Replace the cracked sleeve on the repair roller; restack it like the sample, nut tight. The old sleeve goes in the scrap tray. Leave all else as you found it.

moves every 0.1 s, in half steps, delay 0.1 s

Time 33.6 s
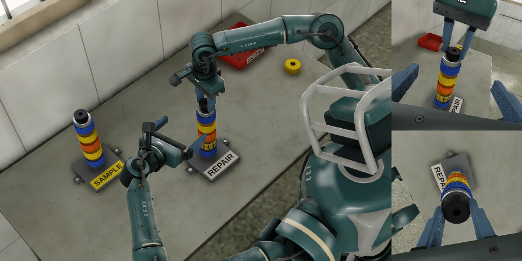C552 R493783494500600500431500572037e568726504 L479775470550526583586500448110e473765352

R500500500500402500500
R500500500500392500500
R500500500500392500500
R500500500500392500500
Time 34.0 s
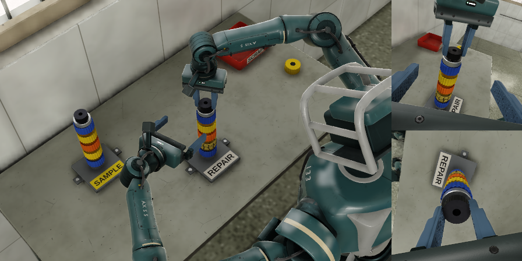C552 R493783494500600500400500503037e567730509 L479775470550526583586500448110e473765352

R500500500500392500500
R500500500498390499500
R502500501498392499500e497516515
R502500501498392499500
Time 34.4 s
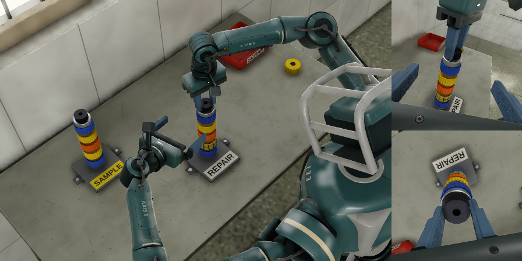C552 R493783494500600501430500429037e566734513 L479775470550526583586500448110e473765352

R502500501498392499500
R502500501498392499500
R502500501498392499500
R502500501498392499500
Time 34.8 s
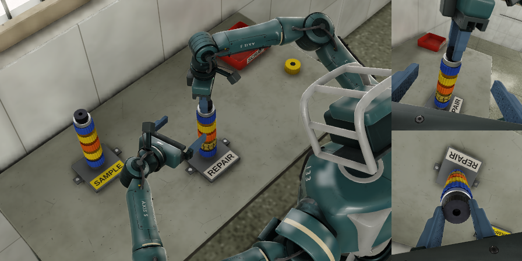C552 R493783494499600500504500400037e564739516 L479775470550526583586500448110e473765352

R502500501498390499500e494514508
R502500501498392499500
R502500501498392499500
R502500501500394497500
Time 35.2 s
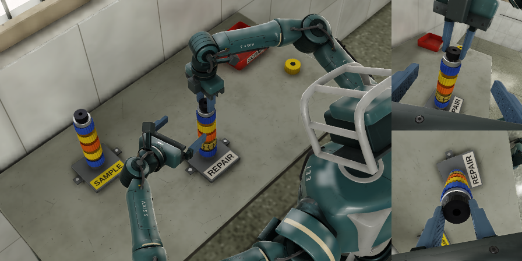C552 R493783493499600500576501436037e563742518 L479775470550526583586500448110e473765352

R502500501500394497500
R500500503500392497500
R500500503501390498500
R500500503501390498500
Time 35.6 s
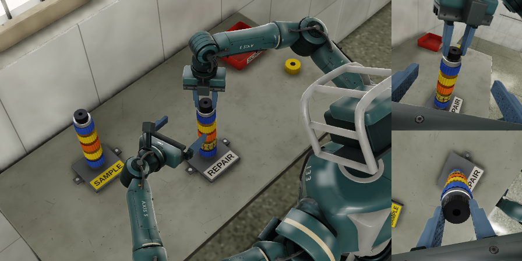C552 R493783493499600500599501511037e562746520 L479775470550526583586500448110e473765352

R500500503501392498500e496508499
R500500503501394498500
R500500503501392498500
R500500503501392498500
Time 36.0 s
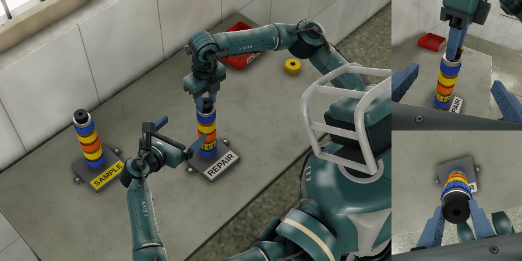C552 R493783493500600500567501574037e561748520 L479775470550526583586500448110e473765352

R500500503500392500500
R499502502500390500500
R499502502501414498500
R499502502500460500500
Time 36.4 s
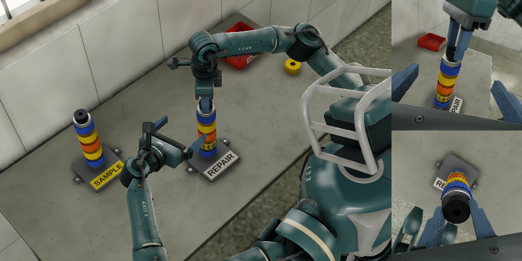C552 R493783493500600500494500600037e560751521 L479775470550526583586500448110e473765352

R499502502500490500500
hold
hold
R499502502500502500511
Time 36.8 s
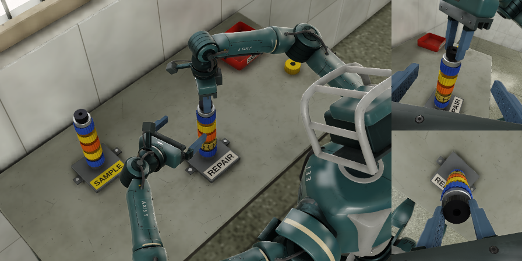C552 R493783494500600500483500599037e560752521 L479775470550526583586500448110e473765352

hold
hold
hold
R501498498500524500500
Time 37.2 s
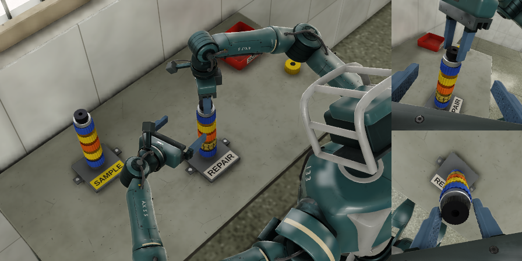C552 R493783494500600500484500599048e560752521 L479775470550526583586500448110e473765352

R501500498501568498500e505486496
R500500500501598498500e510470493
R498500499502606501500e513466492
R500498500502608501500
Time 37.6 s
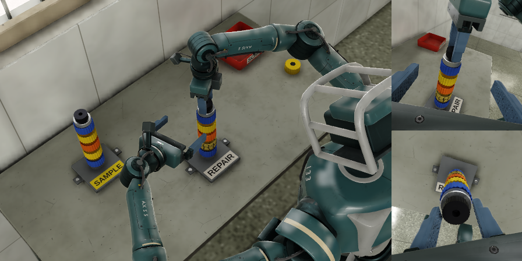C552 R493783494500600500546500589048e561747520 L479775470550526583586500448110e473765352

R500500500500610500500
R500500500500610500500
R500500500500610500500e508482493
R501500498500608500500
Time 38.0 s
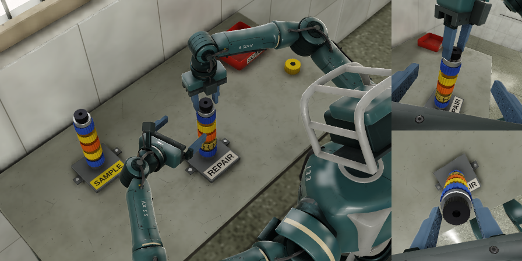C552 R493783494500600500597500526048e563744519 L479775470550526583586500448110e473765352

R500500500500608500500
R500500500500608500500
R500498500502608501500e507480490
R500500500502608501500
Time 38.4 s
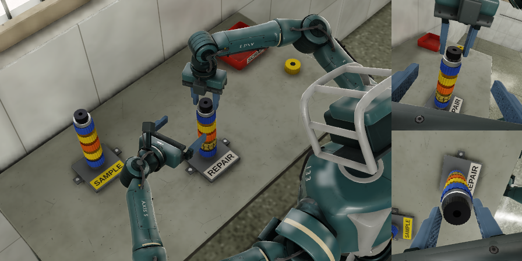C552 R493783494500600500585500447048e564740517 L479775470550526583586500448110e473765352

R500500500500608500500
R500500500500608500500e507480488
R500498500500610500500
R501500498500608500500
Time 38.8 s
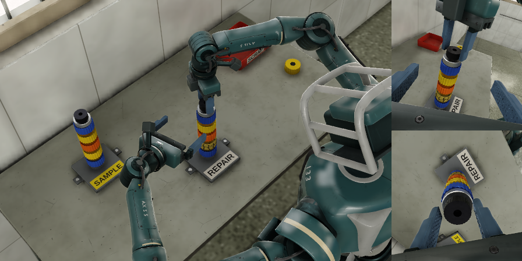C552 R493783494500600500518500402048e565736514 L479775470550526583586500448110e473765352

R500500500500608500500
R500500500500608500500
R500500500500608500500
R500500500501608498500
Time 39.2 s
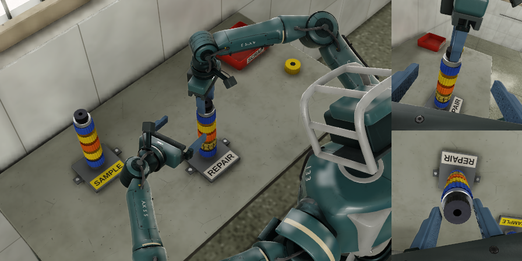C552 R493783494500600500441500420048e566733512 L479775470550526583586500448110e473765352

R500500500501608498500
R500500500500610500500
R500500500502608501500
R500500500500606500500e506478472
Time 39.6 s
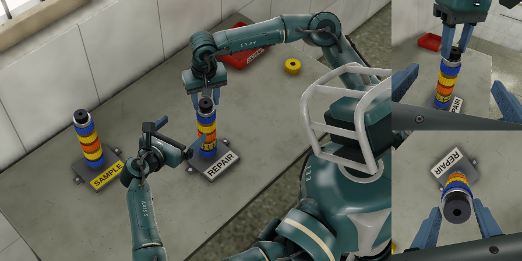C552 R493783494500600500401500489048e567729508 L479775470550526583586500448110e473765352

R501500498500608500500
R500498500501608498500e503486480
R500500500501608498500
R500500500500584500500
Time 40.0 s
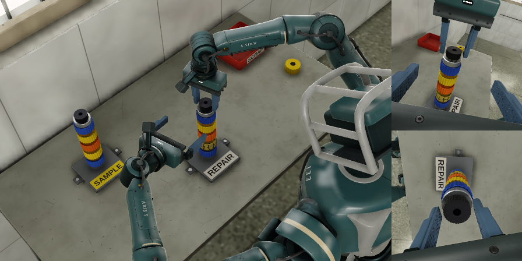C552 R493783494500600500424500565048e568725502 L479775470550526583586500448110e473765352

R500500500500540500500
R500500500500510500500
hold
hold
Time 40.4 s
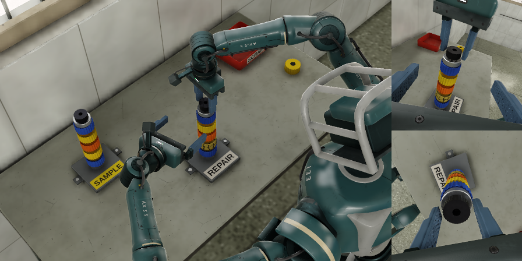C552 R493783494500600500437500578048e568724501 L479775470550526583586500448110e473765352

R500500500500498500460
R500500500500498500460
R500500500500500500460
R500500500500500500463
hold
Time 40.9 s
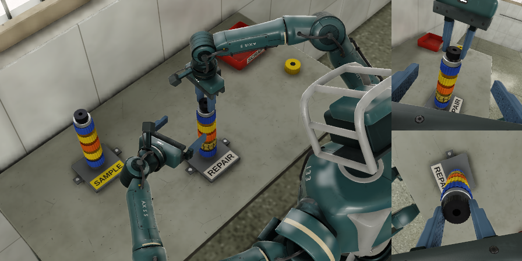C552 R493783494500600500437500577037e568724501 L479775470550526583586500448110e473765352

hold
R500500500500476500500 L502508501
R500500500500432500500 L504522505
R500500500500402500500 L508548513500500500466
R500500500500392500500 L515576521
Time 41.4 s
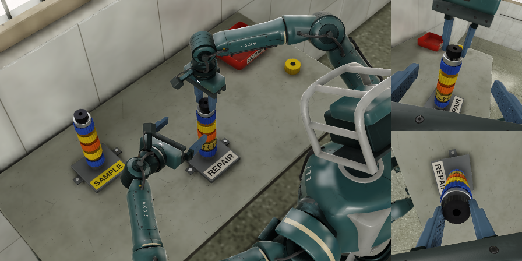C552 R493783494500600500420500561037e568725503 L479777471550526583586500448110e473766352

R500500500498392499500 L518594526
R500500500498392499500 L517600527
R501500498498392499500 L518602526e486536529
R501500498498392499500 L518596526e488534531
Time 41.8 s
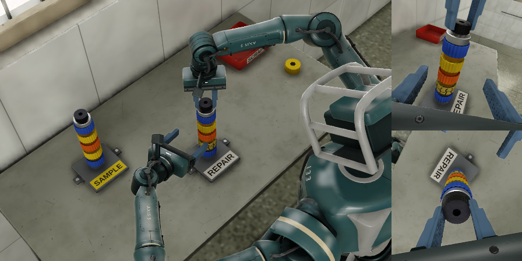C552 R493783494500600501404500473037e567731510 L483799477550526583586500448076e469775358

R503500500498392499500e497516515 L515574521
R503500500498390499500 L508548513
R503500500498392499500 L504522505
R503500500498392499500 L502508501500500500500
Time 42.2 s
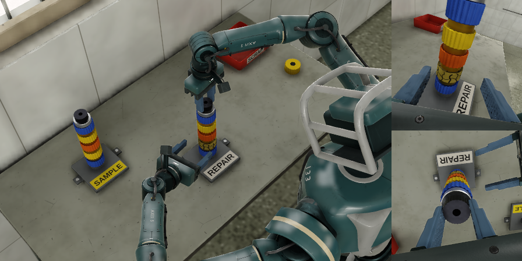C552 R493783494499600501454500411037e566735514 L485813481550526583586500449076e468780363

R502500501498392499500
R502500501498392499500
R502500501498392499500e493516510
R502500501500392497500
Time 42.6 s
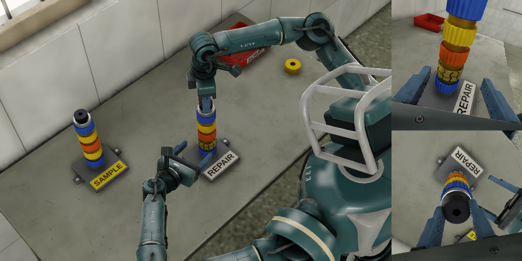C552 R493783493499600500534500406037e564739517 L486814481550526583586500448076e468780363

R502500501500392497500
R502500501500392497500
R502500501501392498500
R500500503501392498500
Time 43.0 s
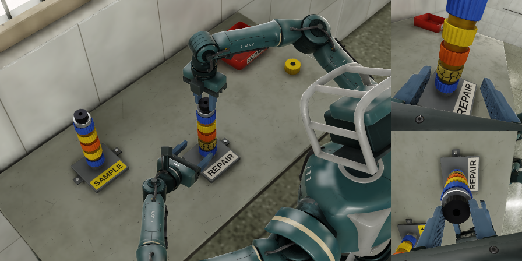C552 R493782493499600500592501461037e563743519 L486814481550526583586500448076e468780363

R500500503501392498500e496510502
R500500503501392498500
R500500503501392498500
R500500503501390498500
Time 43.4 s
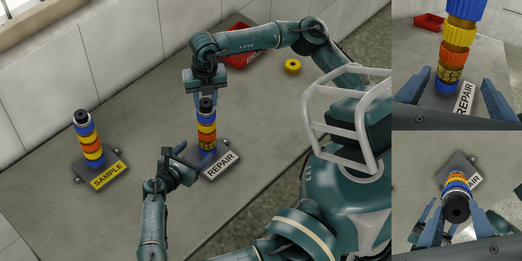C552 R493782493500600500592501540037e562746520 L486814481550526583586500448076e468780363

R500500503501390498500
R500500503500392500500
R500500503500394500500
R499500502500390500500
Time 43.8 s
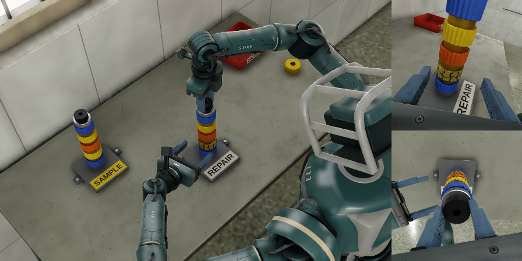C552 R493782493500600500533500594037e560750521 L486814481550526583586500448076e468780363

R499500502500416500500e498502499
R499500502500460500500
hold
hold
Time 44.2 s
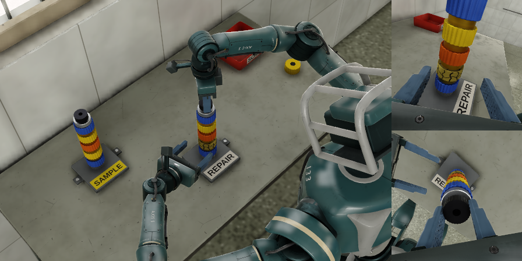C552 R493782494500600500484500599037e560750521 L486814481550526583586500448076e468780363

R499500502500502500511
hold
hold
hold
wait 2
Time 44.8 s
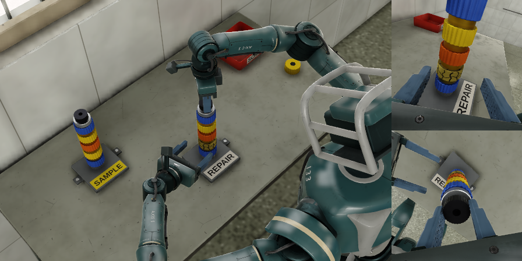C552 R493782494500600500484500599043e560750521 L486814481550526583586500448076e468780363

hold
hold
R501500498500508500500 L502500501
R500500500500546500500 L503500510
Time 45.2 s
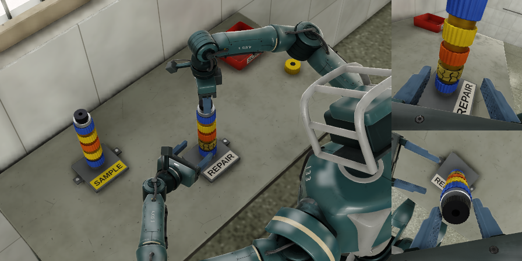C552 R493782494500600500487500599048e560750521 L486814481550526583586500448076e468780363

R500500500502588501500 L507500520
R500500500500608500500 L516500536
R500500500500610500500 L522500551
R500500500500610500500 L525502558
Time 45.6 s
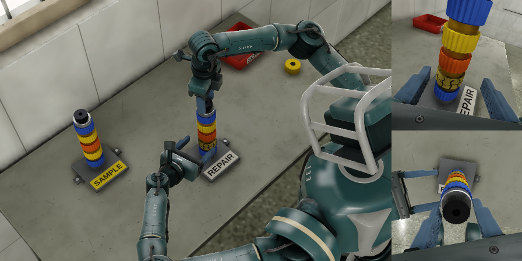C552 R493782494500600500557500582048e561748520 L489814488550526583586500448076e466781370

R500500500500610500500e506482495 L525502558
R500500500500610500500 L522500548
R500500500500612500500 L516500536
R500500500500610500500 L507500520
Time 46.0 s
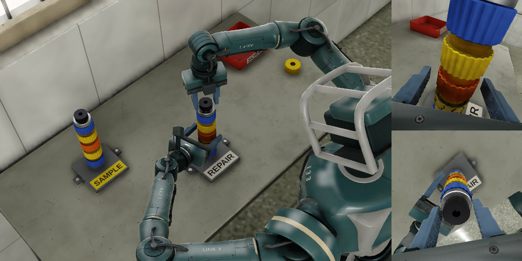C552 R493782494500600500599500512048e562745519 L494814499550526583586499448076e465781380

R500500500500610500500 L501500508500500500460
R500500500500612500500e507478490 L502500501500500500460
R501500498500612500500 L500500500500500500460
R500498500500610500500 L500500500500500500460
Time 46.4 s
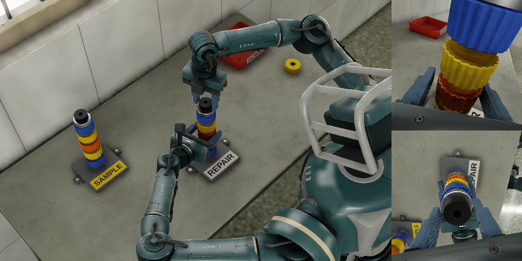C552 R493782494500600500576500434048e564741517 L495814500551526582585499448056e465782381

R498500499500610500500 L496500502500498500460
R500500500500610500500 L497500500500498500490
R500500500500610500500 L497500500500498500490
R500500500500610500500e506476485 L497500500500500500490
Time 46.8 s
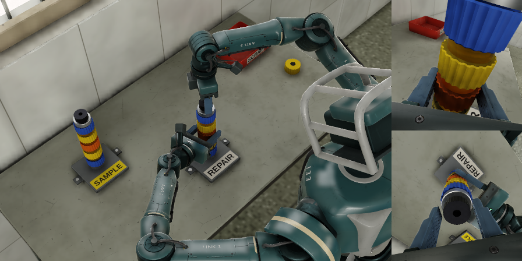C552 R493782494500600500502500400048e565738516 L495814500550526583586499448055e465781381

R500500500501610498500
R500500500501610498500
R500500500500602500500
R500500500500564500500
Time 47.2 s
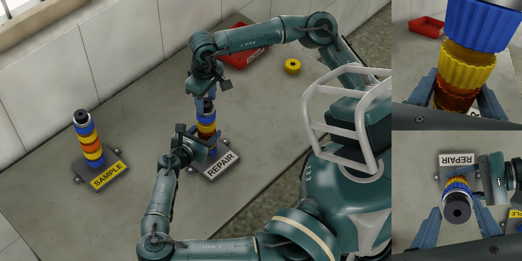C552 R493782494500600500429500429048e566733512 L495814500550526583585499448055e465781381

R499500502500524500500
hold
hold
R500500500500498500460
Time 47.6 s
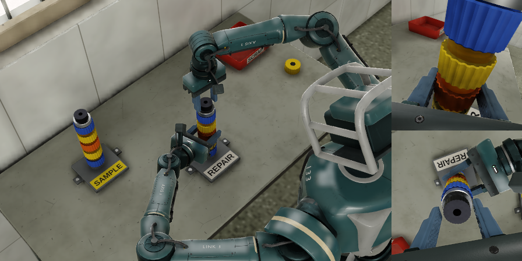C552 R493782494500600500422500437048e566733512 L495814500550526583585499448055e465781381

R500500500500500500460
R500500500500500500460
R502500501500500500490
R502500501500492500490
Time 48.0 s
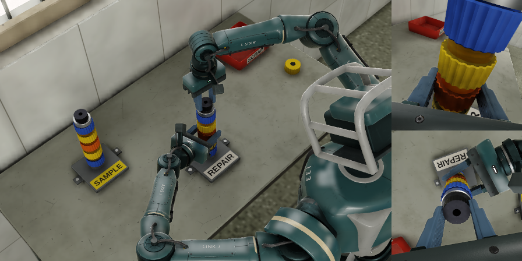C552 R493782494500600500422500437037e566733512 L495814500550526583585499448055e465781381

R502500501500454500490
R502500501500414500500
R502500501500394500500e495514511
R502498501500390500500
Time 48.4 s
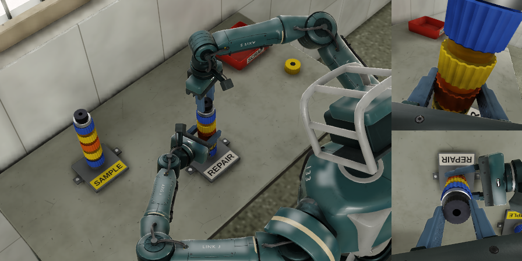C552 R493782494500600500465500406037e565735514 L495814500550526583585499448055e465781381

R502498501500392500500
R502498501500390500500
R502498501500392500500
R502496501500392500500
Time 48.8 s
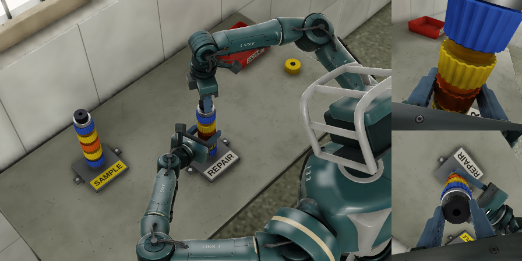C552 R493782493500600500544500410037e564739516 L495814500550526583585499448055e465781381

R502496501500390500500
R502496501500390500500e497512508
R502496501500392500500
R502494501498394499500
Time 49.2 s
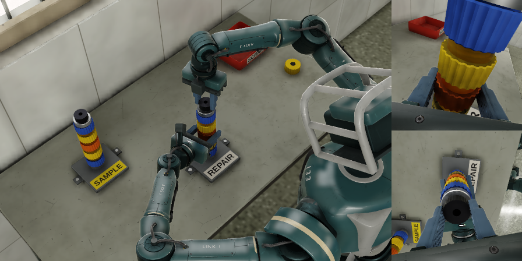C552 R493782493500600500596500471037e563743518 L495814500550526582585499448055e465781381

R502494501498392499500
R502494501498392499500
R500494503498392499500e496508502
R500494503498392499500
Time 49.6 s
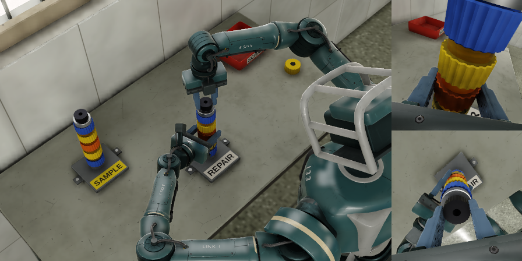C552 R493782493500600500591500541037e562746520 L495814500550526582585499448055e465781381

R500492503498392499500
R500492503498392499500
R500492503498394499500
R500492503498400499500
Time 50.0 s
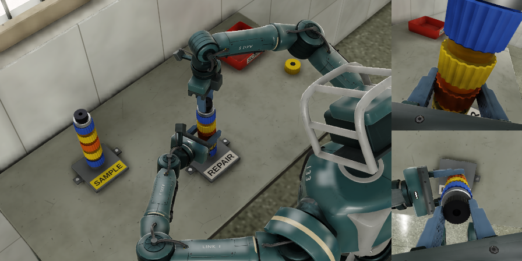C552 R493782493499600500522500598037e561749521 L495814500550526582585499448055e465781381

R500492503498438499500
hold
hold
hold
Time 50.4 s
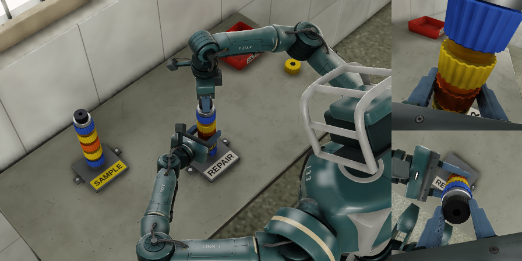C552 R493782494499600500494500600037e560750521 L495814500550526582585499448055e465781381

R500492503501500498511
hold
hold
R500500497498502499500
R500502497498524499500
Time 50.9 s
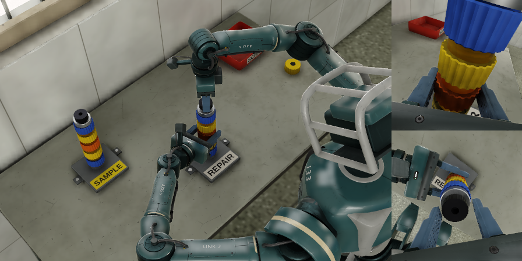C552 R493781494500600500494500600048e560750521 L495814500550526582585499448055e465781381

R500502500500566500500
R500502500500594500500e508482496
R500502500500602500500
R500500500500604500500
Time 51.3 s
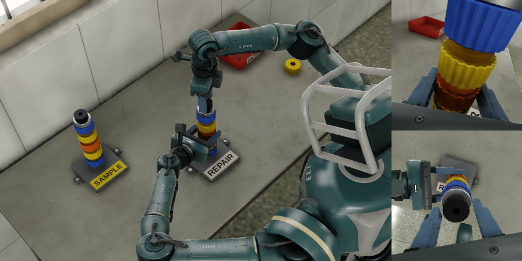C552 R493781494500600500545500589048e561747520 L495814500550526582585499448055e465782381

R500502500500604500500
R500502500500604500500
R500502500500602500500
R500502500500604500500
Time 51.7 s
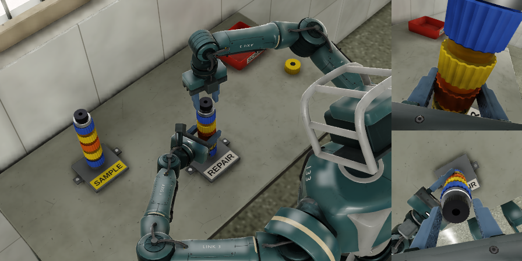C552 R493781494500600500595500532048e562745519 L495814500550526582585499448055e465782381

R499502502500604500500
R498502499500604500500e506482492
R500502500500604500500
R500500500500604500500
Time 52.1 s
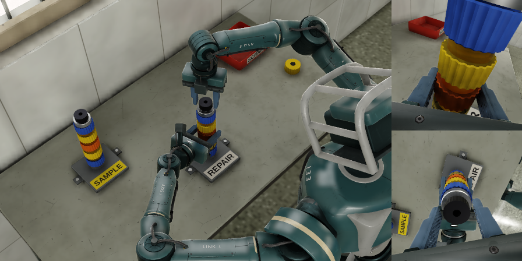C552 R493782494500600500589500455048e563742518 L495814500550526582585499448055e465782381

R500500500500604500500
R500502500500602500500e505482489
R500502500500602500500
R500502500500580500500
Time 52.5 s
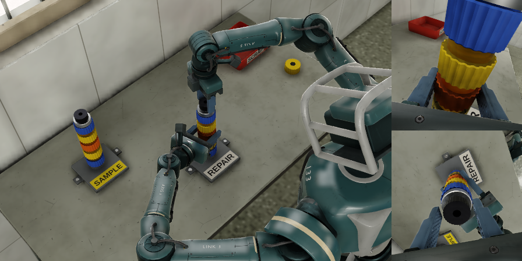C552 R493782494500600500532500405048e565738516 L495814500550526582585499448055e465782381

R500500500500538500500
R499500502500510500500
hold
hold
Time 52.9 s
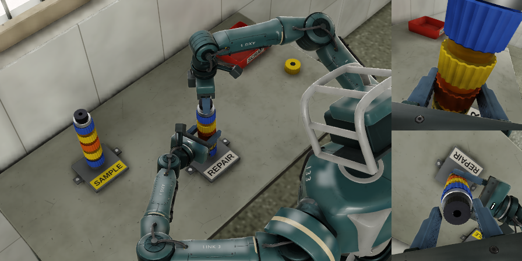C552 R493782494500600500505500400048e565738516 L495814500550526582585499448055e465782381

R500500500500500500460
R500500500500500500460
R500500500500498500460
R499500502500500500463
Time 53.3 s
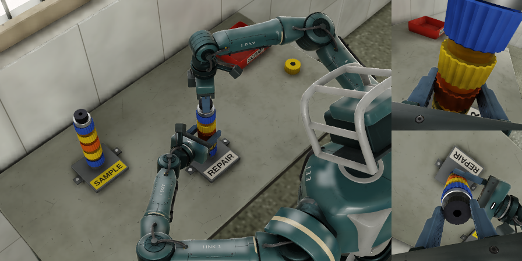C552 R493782494500600500505500400037e565738516 L495814500550526582585499448055e465782381

hold
hold
R499500502500476500500
R499500502500434500500
